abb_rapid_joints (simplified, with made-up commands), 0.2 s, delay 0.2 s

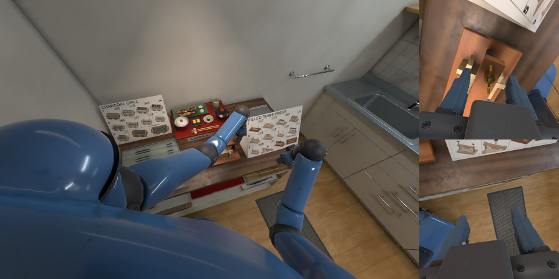R joints -4 15 118 0 -112 -36, 548 -179 1104, 36 3 -93, 62 -76 21, 64. L joints -12 42 53 0 -96 -25, 657 97 988, -1 1 -100, -60 -80 0, 54. Torso joints 800. Base. Head 24 54. Camera 97 30 1716, 54 24 -81, 41 -91 0
T_ROB_R: MoveAbsJ [-4.3,15.2,117.6,0.3,-111.7,-36.4], v10, fine, tool0;
T_ROB_R: g_MoveTo 64.3;
T_ROB_L: MoveAbsJ [-11.8,42.1,53.1,-0.3,-95.6,-24.8], v10, fine, tool0;
T_ROB_L: g_MoveTo 53.8;
Set_torso [799.7];
Set_base [0.0,0.0,0.0];
Set_head [24.0,54.0];

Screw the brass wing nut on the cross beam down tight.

T_ROB_R: MoveAbsJ [-4.4,15.1,117.8,0.3,-111.8,-36.4], v10, fine, tool0;
T_ROB_L: MoveAbsJ [-10.3,37.8,61.1,-0.2,-99.3,-17.4], v200, fine, tool0;
T_ROB_L: g_MoveTo 41.8;
Set_base [0.0,0.1,0.0];
